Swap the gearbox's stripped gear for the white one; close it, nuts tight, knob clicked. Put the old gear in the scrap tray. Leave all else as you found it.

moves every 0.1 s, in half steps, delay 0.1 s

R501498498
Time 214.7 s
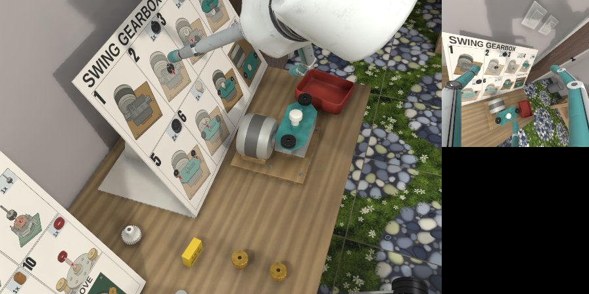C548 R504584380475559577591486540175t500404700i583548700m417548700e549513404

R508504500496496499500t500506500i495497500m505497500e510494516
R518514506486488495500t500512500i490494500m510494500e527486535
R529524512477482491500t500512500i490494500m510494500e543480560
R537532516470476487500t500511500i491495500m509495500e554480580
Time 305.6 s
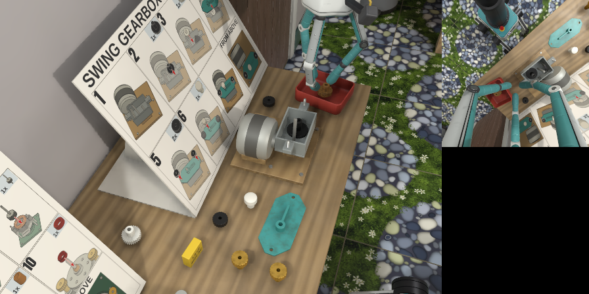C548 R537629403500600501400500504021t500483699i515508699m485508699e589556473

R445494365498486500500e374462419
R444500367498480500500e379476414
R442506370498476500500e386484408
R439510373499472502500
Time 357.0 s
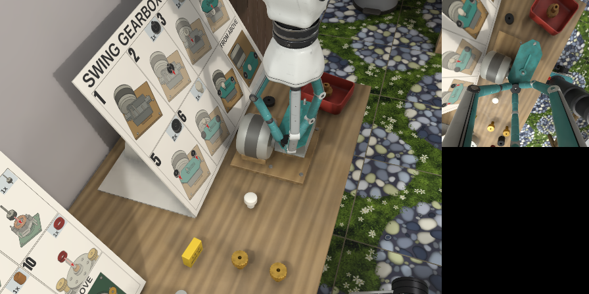C548 R522639379500600500587500451017t500485699i514507700m487507699e562545455

R501498498500496500500t500502499i497499499m502498499
Rt500499500i501500500m499500500
R501494498500494500500t500499500i501501500m499500500
R502480500500492500500t500498500i501501500m499501500
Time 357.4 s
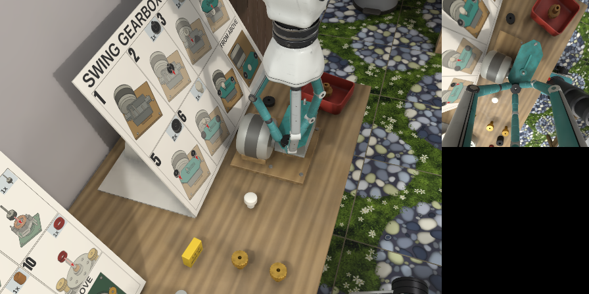C548 R522639379500600500588500452021t500483699i516508700m485508699e562545455

R501464504500482500500t500498500i502501500m498501500
R499452521500452502500t500496500i503501500m497502500
R497452540500418502500t500497500i503502500m497502500e540506532
R495464557500390500500e547522542
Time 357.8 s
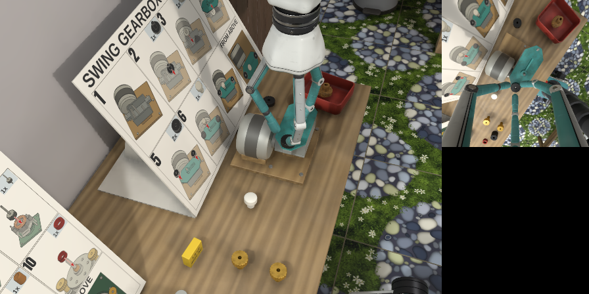C548 R521633381500600500595500467027t500480699i519509700m483509699e563545456

R494480569502376500500t500499500m499501500e547530542
R493496574502370500500t500499501e548542546
R493504576502368500500e547542542
R495512575502366500500m499501500e549542542
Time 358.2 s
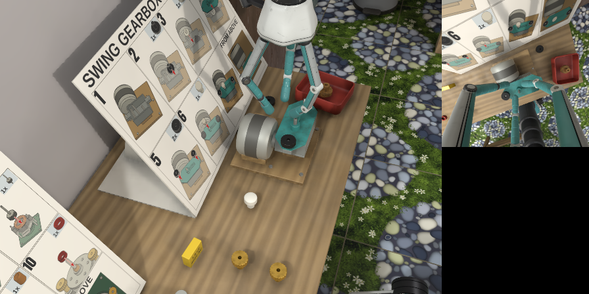C548 R520631392500600500594500535031t500478699i520511700m481510699e571549463

R493516574500366500500e548542538
R493522574500366500500e547542534
R493526574500366500500e547540532
R493534574502366501500e544540529
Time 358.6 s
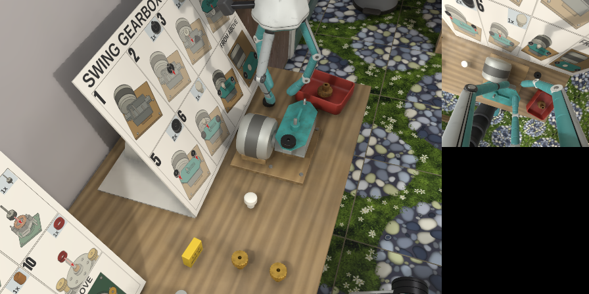C548 R519634405500600499544500590032t500478700i520511700m481511699e579555469

R494536571502368501500e545540526
R495546567502368501500e538538522
R494552563502372500500
R495556550500388500500
